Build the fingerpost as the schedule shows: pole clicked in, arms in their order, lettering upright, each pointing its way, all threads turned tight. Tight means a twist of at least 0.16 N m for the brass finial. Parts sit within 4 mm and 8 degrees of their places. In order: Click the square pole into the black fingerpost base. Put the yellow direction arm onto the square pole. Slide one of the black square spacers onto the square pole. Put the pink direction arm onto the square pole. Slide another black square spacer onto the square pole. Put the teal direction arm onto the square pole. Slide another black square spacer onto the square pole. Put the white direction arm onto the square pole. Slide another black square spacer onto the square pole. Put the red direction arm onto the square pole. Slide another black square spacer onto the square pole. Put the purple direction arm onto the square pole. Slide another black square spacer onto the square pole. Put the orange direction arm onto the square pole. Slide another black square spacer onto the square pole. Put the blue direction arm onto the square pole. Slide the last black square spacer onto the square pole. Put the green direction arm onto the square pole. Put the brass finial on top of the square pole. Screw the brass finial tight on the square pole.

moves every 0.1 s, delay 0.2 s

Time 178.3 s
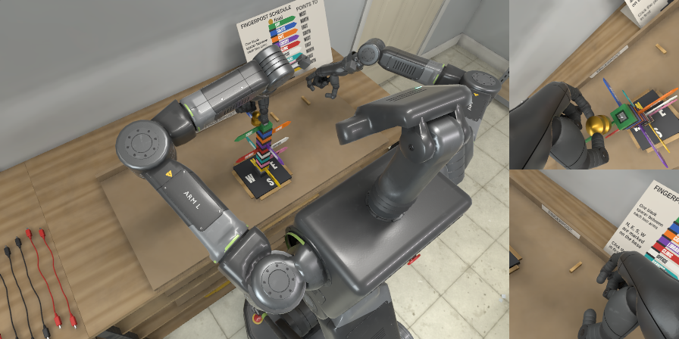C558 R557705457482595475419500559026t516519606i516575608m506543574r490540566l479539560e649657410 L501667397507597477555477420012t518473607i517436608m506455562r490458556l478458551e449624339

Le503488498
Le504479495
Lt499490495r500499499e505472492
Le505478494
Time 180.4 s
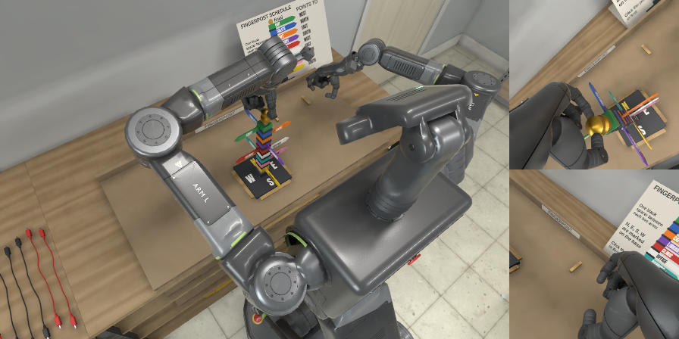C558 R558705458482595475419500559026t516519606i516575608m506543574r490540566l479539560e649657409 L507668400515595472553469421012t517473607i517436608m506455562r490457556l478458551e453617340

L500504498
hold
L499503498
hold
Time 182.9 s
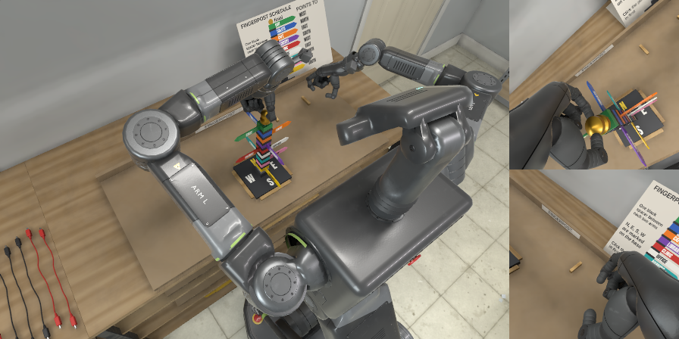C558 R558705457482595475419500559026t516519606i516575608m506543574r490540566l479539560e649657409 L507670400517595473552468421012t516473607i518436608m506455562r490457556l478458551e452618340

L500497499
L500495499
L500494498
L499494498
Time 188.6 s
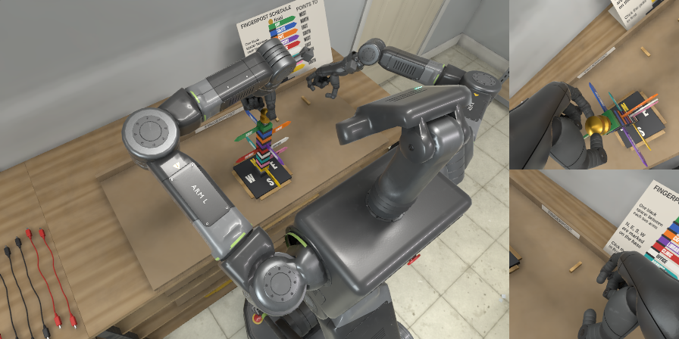C558 R558705458482595475419500559026t516519606i516575608m506543574r490540566l479539560e649657409 L507668400516595474552470420012t516472607i517435609m506455562r490457556l478458551e453617339

hold
L499498498
hold
hold
L500499498
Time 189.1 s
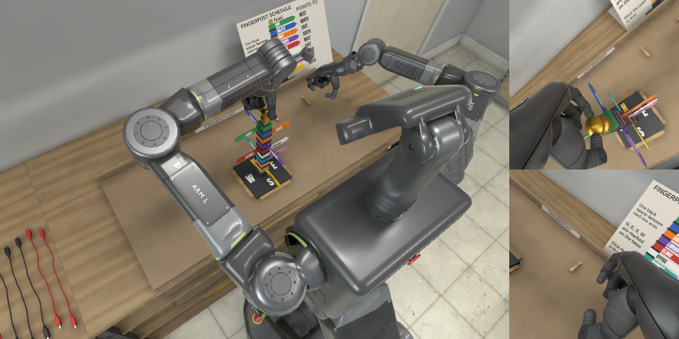C558 R558705458482595475419500559026t516519606i516575608m506543574r490540566l479539560e649657409 L507668400516595474552470420012t516472607i517435609m506455562r490457556l478458551e453617340

L499501498t502490495
L499503498
L499504498
L500504498
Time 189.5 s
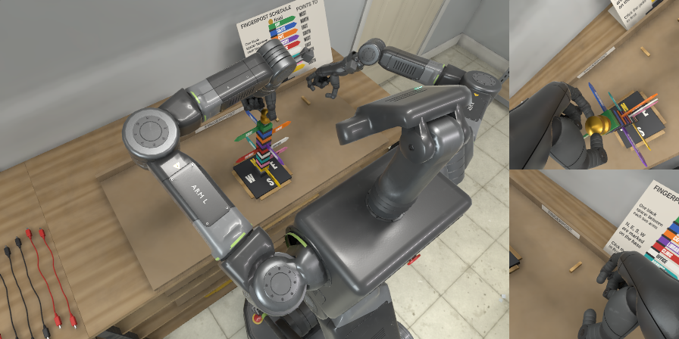C558 R558705458482595475419500559026t516519606i516575608m506543574r490540566l479539560e649657409 L507669400515595474552470420012t517472607i517435609m506455562r490457556l478458551e453617339

L500504499
hold
hold
hold
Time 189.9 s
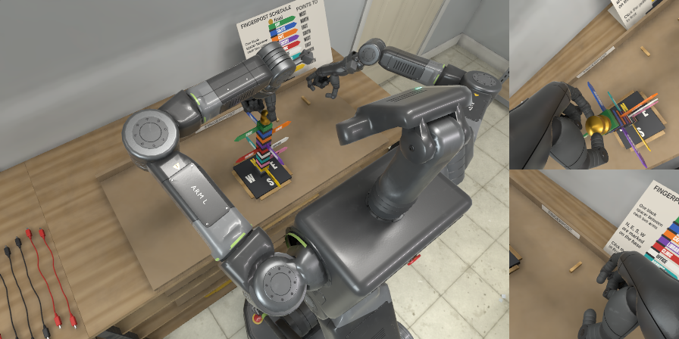C558 R558705457482595475419500559026t516519606i516575608m506543574r490540566l479539560e649657409 L507670400516595475552470420012t517473607i517435608m506455562r490457556l478458551e452618339

L500499499
L500496498
L500494499
L499494498
L499495498
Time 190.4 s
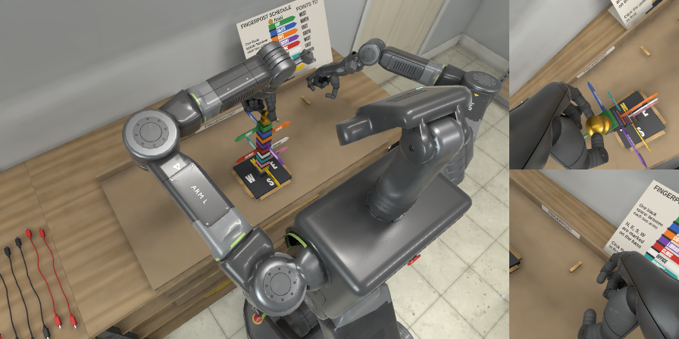C558 R558705458482595475419500559026t516519606i516575608m506543574r490540566l479539560e649657409 L507669400516595474552470420012t517472607i517435608m506455562r490457556l478458551e452618340

hold
hold
hold
L499499500500500499500
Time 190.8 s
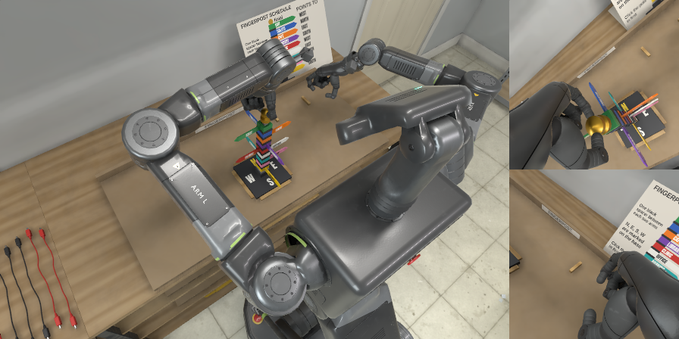C558 R558705457482595475419500559026t516519606i516575608m506543574r490540566l479539560e649657409 L507668400516595474552470420012t517472607i517435608m506455562r490457556l478458551e452617339

hold
L499500500
L499501499
L499502498
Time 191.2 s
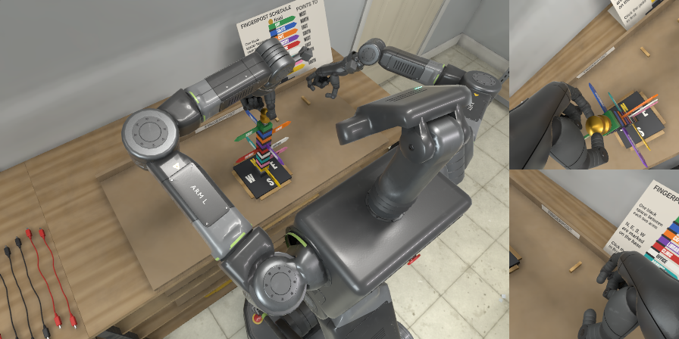C558 R558705458482595475419500559026t516519606i516575608m506543574r490540566l479539560e649657409 L507668400516595474552469420012t517472607i517435608m506455562r490457556l478458551e452617339

L500503498
L500504498
L500504499
hold
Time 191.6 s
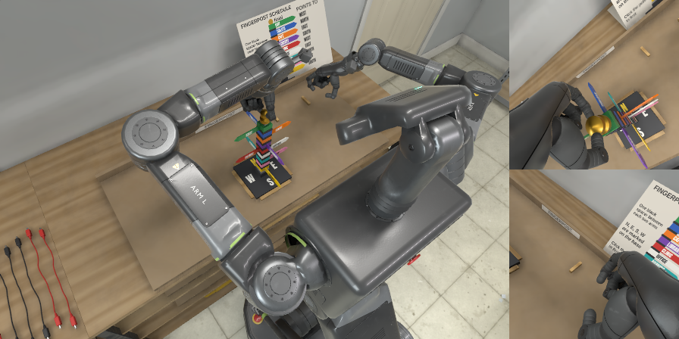C558 R558705458482595475419500559026t516519606i516575608m506543574r490540566l479539560e649657409 L507670400516595474552469420012t517472607i517435608m506455562r490457556l478458551e452618339

hold
L500499498
hold
Lt499490494
L500499499500508500500
L500499499500524500500e494506497
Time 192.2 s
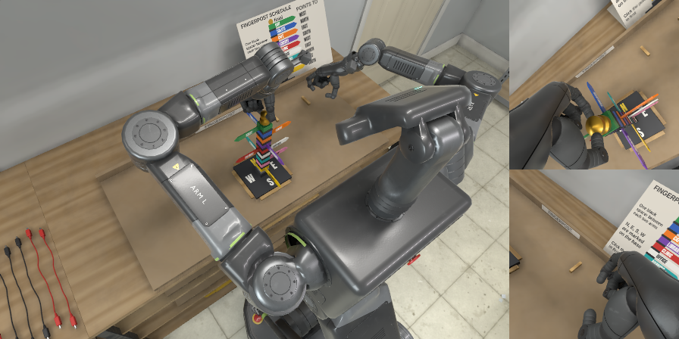C558 R558705458482595475419500559026t516519606i516575608m506543574r490540566l479539560e649657409 L507671401516595474552469420012t517472607i517435608m506455562r490457556l478458551e452619340

L500499500500539500500
L501500501501550500500e490515496
L501500501501556499500
L502499500500558500500
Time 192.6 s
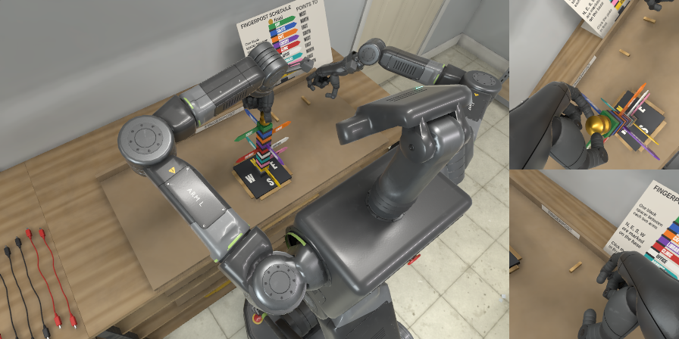C558 R558705458482595475419500559026t516519606i516575608m506543574r490540566l479539560e649657409 L506671401505595470518469407012t517472607i517435608m506455562r490457556l478458551e450621339

L502499500500558500500e500518506
L502499500500558500500
L502499499500558500500
L503499499500559500500
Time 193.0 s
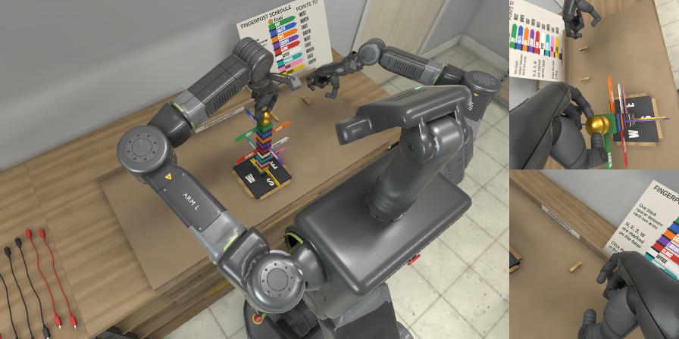C558 R558705458482595475419500559026t516519606i516575608m506543574r490540566l479539560e649657409 L506671402482595475445469423012t517472607i517435609m506455562r490457556l478458551e448629339

L503499498500558500500e514511516
L502499498500558500500
L502499498500558500500
L502499497500559500500e519498516
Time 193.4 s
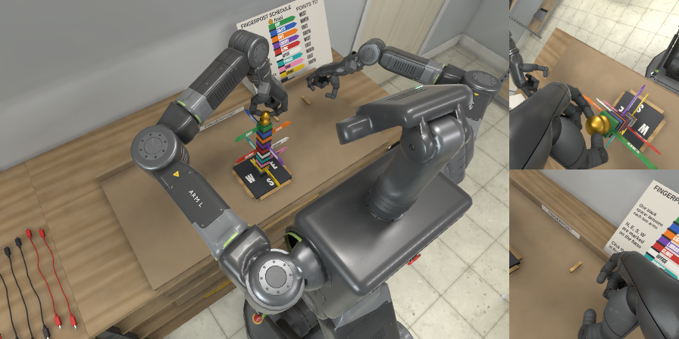C558 R558705457482595475419500559026t516519606i516575608m506543574r490540566l479539560e649657409 L507671402469595496406469487012t517472607i517435609m506455562r490457556l478458551e452635344

L502499497500555500500e518486511
L501499497500548501500e515477506
L501499497500534501500e512479504
L501499498500517501500
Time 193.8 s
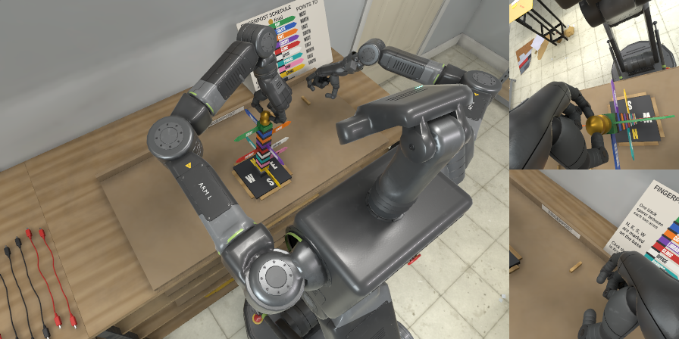C558 R558705457482595475419500559026t516519606i516575608m506543574r490540566l479539560e649657409 L508671403477595519424470558012t518472607i517435608m506455562r490457556l478458551e459634350

hold
L500499499500501500500
hold
hold
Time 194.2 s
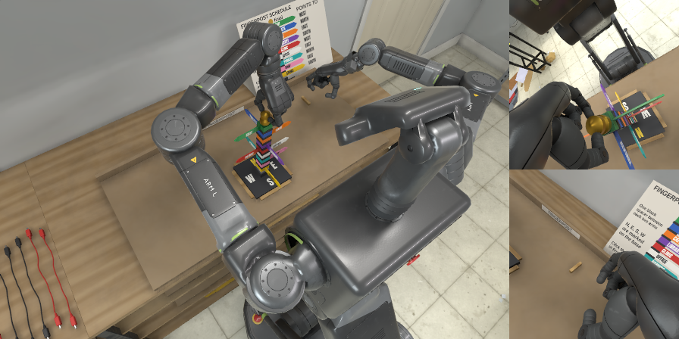C558 R558705457482595475419500559026t516519606i516575608m506543574r490540566l479539560e649657409 L508671403481595524439469573012t518472607i517435608m506455562r490457556l478458551e461629351

Lt499493497i502510496
Lt500497499i501503499
L500498499t500501500i500499500
L500498499500497501500
L499499499500484500500t499503500i499498500
L498500500500468500500i499498500
L497500500500455499500t499506500i499494499m500501502r500501501l500501501e485495488
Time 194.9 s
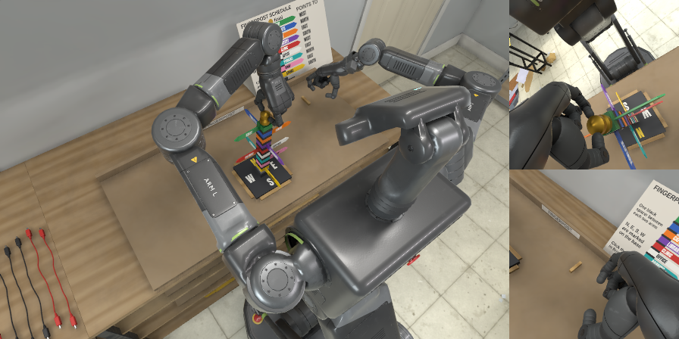C558 R558705458482595475419500559026t516519606i516575608m506543574r490540566l479539560e649657409 L508671403481595524439470573014t518473607i517434609m506455562r490457556l478458551e461629351

L497499500500447499500i499494499m500501506r500501502
L497498499501444498500r500502506l500501504
L498500499501443498500i500498500m500500506r500501504l501503505e482489481
L498499499501442499500m500500506r500503504l501502506
